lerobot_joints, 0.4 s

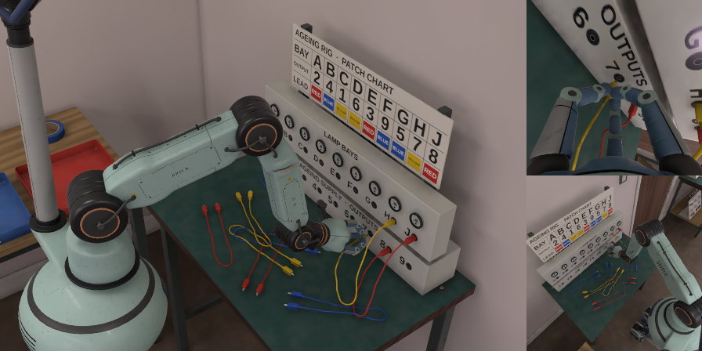R joints 17 59 106 -17 -51 65, 633 -146 831, 87 -4 -50, 21 -87 44, 3, tips 0 -13 145, 2 1 142, -10 8 146. Torso joints 312. Base. Camera -317 -1074 2090, 44 64 -63, 82 -57 0
{"j1.pos": 17.2, "j2.pos": 59.1, "j3.pos": 106.5, "j4.pos": -17.4, "j5.pos": -51.3, "j6.pos": 64.7, "grip.pos": 2, "thumb_x.pos": 0.0, "thumb_y.pos": -13.5, "thumb_z.pos": 144.9, "index_x.pos": 1.7, "index_y.pos": 0.7, "index_z.pos": 141.6, "middle_x.pos": -10.3, "middle_y.pos": 7.7, "middle_z.pos": 146.0, "t1.pos": 311.6, "forward.pos": 0.0, "left.pos": 0.0, "turn_left.pos": 0.0}

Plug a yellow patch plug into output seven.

{"j1.pos": 17.0, "j2.pos": 59.7, "j3.pos": 104.6, "j4.pos": -17.5, "j5.pos": -50.8, "j6.pos": 65.3, "grip.pos": 0, "thumb_x.pos": 0.0, "thumb_y.pos": -1.1, "thumb_z.pos": 138.6, "index_x.pos": -1.5, "index_y.pos": -1.5, "index_z.pos": 139.4, "middle_x.pos": 0.7, "middle_y.pos": -6.3, "middle_z.pos": 137.0, "t1.pos": 311.6, "forward.pos": 0.0, "left.pos": 0.0, "turn_left.pos": 0.0}
